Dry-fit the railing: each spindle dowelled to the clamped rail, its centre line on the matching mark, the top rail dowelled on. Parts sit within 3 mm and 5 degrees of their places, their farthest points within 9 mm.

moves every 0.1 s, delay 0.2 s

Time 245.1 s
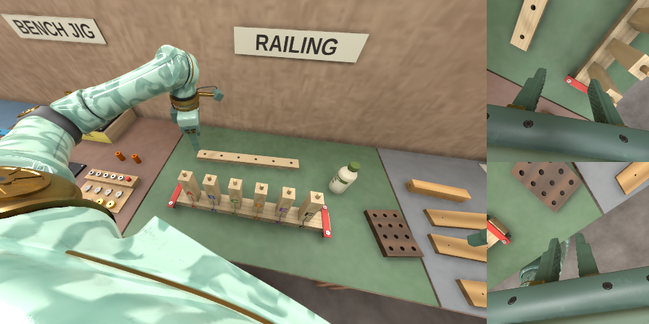C551 R617593269500600500582500443020e629537198 L465597349500600499516499401059e400561321 E528552

L536527520501508500505
L537528520501510500500e545531506
L538528521501510499500e547531502
L538528521501509499500e547527499
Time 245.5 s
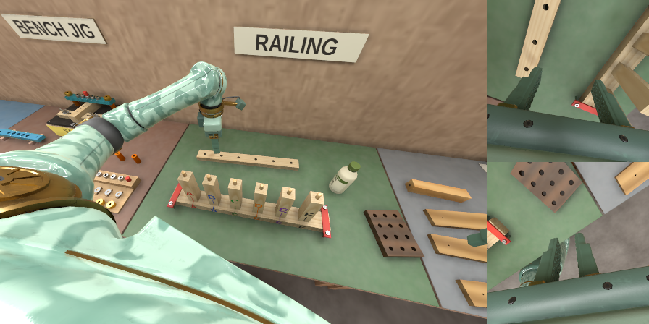C551 R617593269500600500582500443020e629537198 L480609357499600499503499400068e418573325 E528552

L537529520501509500500e548523497
L534528519501508500500
L530526517501507499503
L521521512
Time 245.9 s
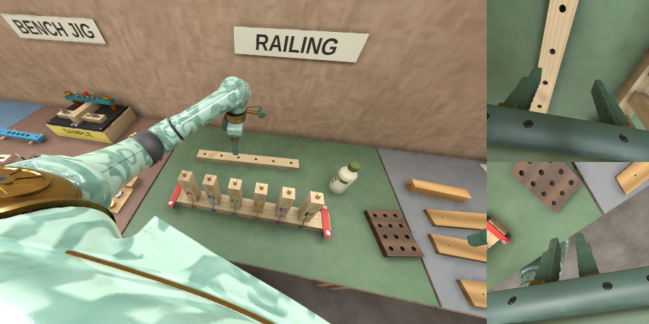C551 R617593269500600500582500443020e629537198 L496621366499600499490499401068e439583325 E528552

L513515507502502500500
L506507504
L501502501
hold
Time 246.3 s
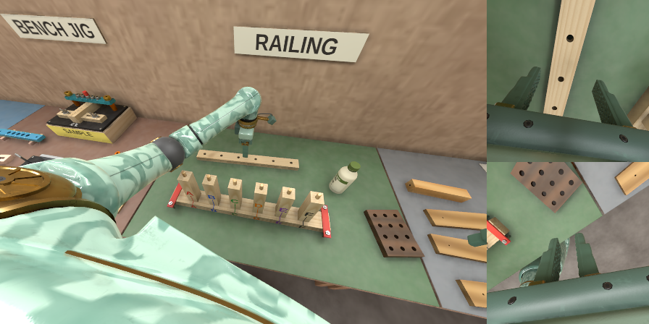C551 R617593269500600500582500443020e629537198 L503628370499600500486500401071e447584324 E528552

hold
hold
hold
L500507501500500500496
L501517501500500500493
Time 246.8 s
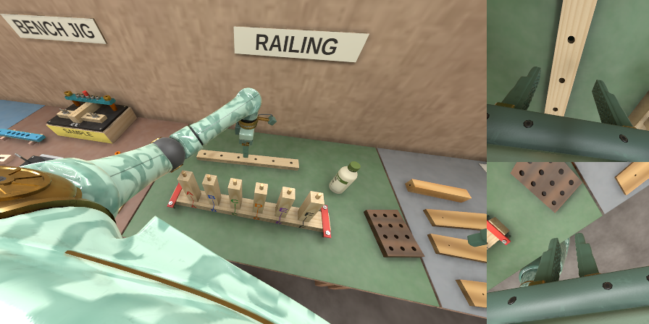C551 R617593269500600500582500443020e629537198 L503628370500600500486500401071e447585323 E528552

L501527501
L500533501500499499500
L500528501
L500522500
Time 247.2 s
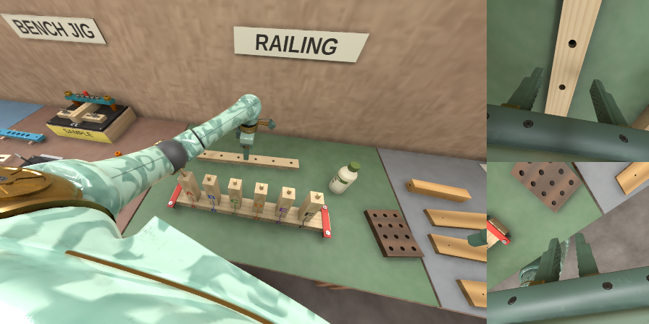C551 R617593269500600500582500443020e629537198 L503637370500600500486500401064e449587321 E528552

L500516499
L500513498
L500508498
hold
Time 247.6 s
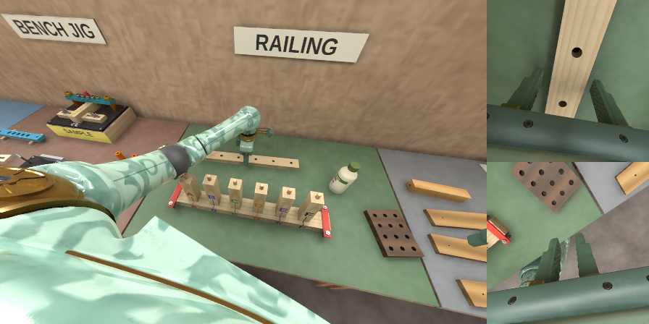C551 R617593269500600500582500443020e629537198 L503646371500600500487500401064e450589320 E528552

hold
L500500499500500500460
L500500499500500500460
L500500499500500500460
hold
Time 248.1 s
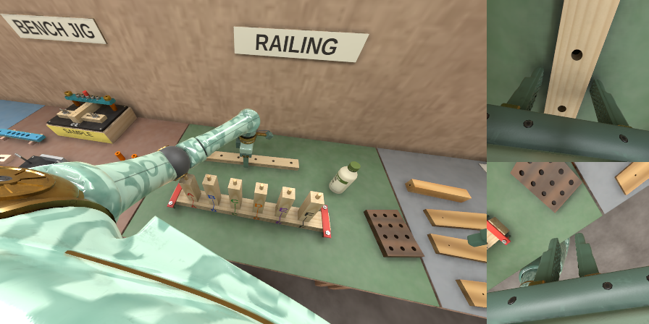C551 R617593269500600500582500443020e629537198 L503647371500600500487501401064e450589320 E528552

L500500499499500500460
L501500499499500500490
L501500498500500500490
L501500498500500500490
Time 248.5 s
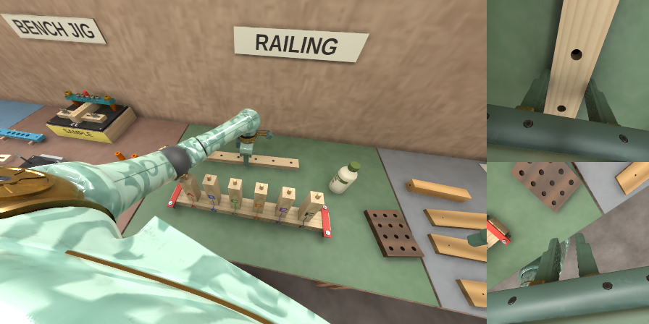C551 R617593269500600500582500443020e629537198 L503647371500600500487500401046e451589320 E528552

L500500499
hold
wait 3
L500493499
L500484497
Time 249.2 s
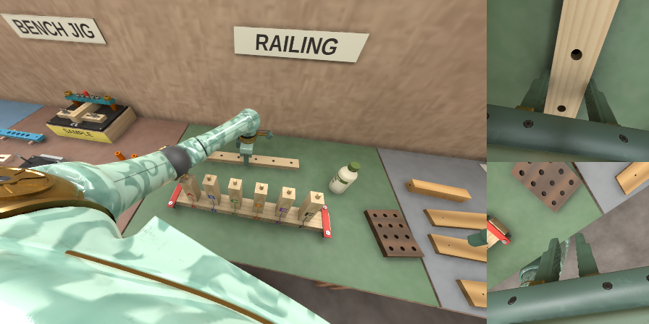C551 R617593269500600500582500443020e629537198 L503647371500600500487500401046e450589320 E528552

L501472490
L501464482500501500500
L501461474
L500461469499501500500
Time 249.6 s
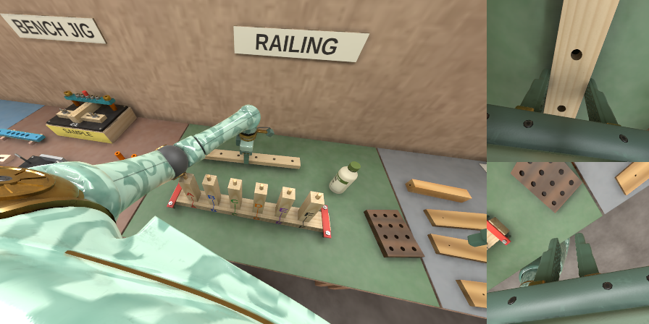C551 R617593269500600500582500443020e629537198 L503639367500600500487500401046e446589320 E528552

L501462465499502500500
L502463464
L501464462499502500500e483474516
L501464461e484469518
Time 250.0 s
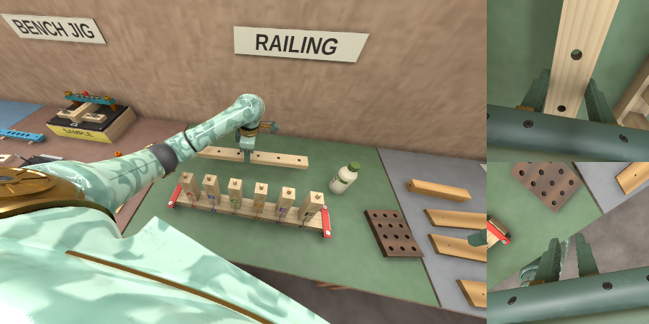C551 R617593269500600500582500443020e629537198 L504622354501600501485501401046e439585323 E528552

L500465461499501500500
L500465462499502501500
L500467464
L500470467
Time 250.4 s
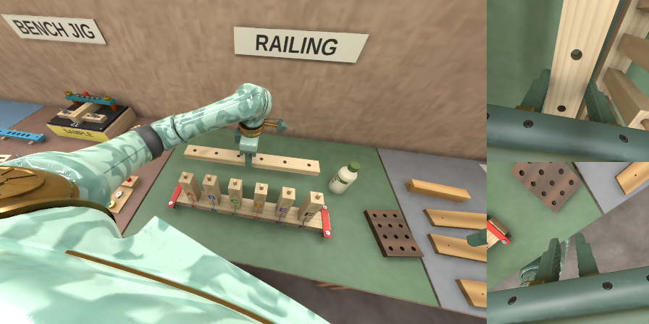C551 R617593269500600500582500443020e629537198 L504608338500600501483501401046e434572330 E528552

L500477475
L500484484499501500500
L500491491
hold
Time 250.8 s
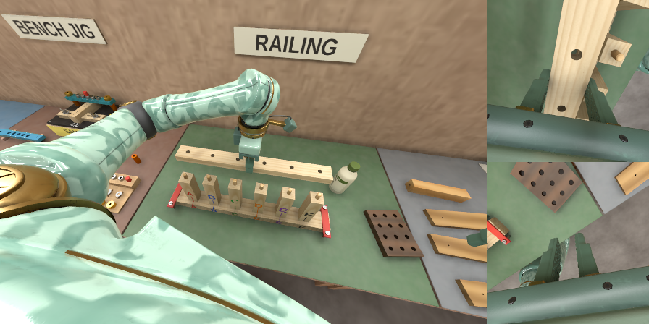C551 R617593269500600500582500443020e629537198 L504597326500600501482501402046e435563334 E528552

hold
hold
L499499493
L498499485500499499500e500503499
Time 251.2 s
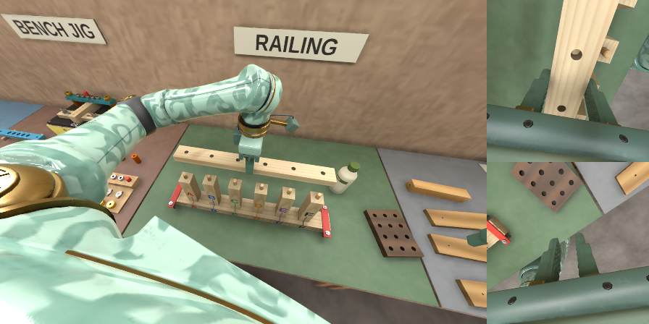C551 R617593269500600500582500443020e629537198 L504596324500600500481500402046e435562334 E528552

L497499480500498499500
L496500478
L497502481
L498504485
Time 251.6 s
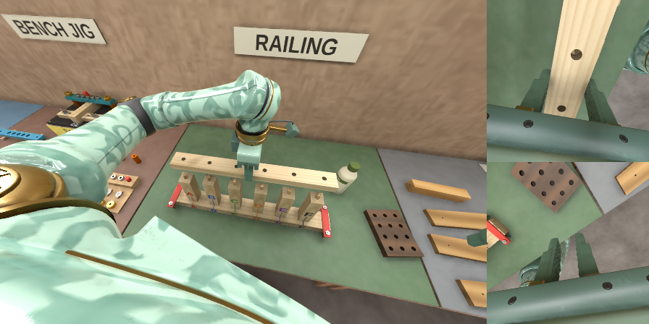C551 R617593269500600500582500443020e629537198 L503596316501600500483500401046e435562334 E528552

L498503491
hold
hold
hold
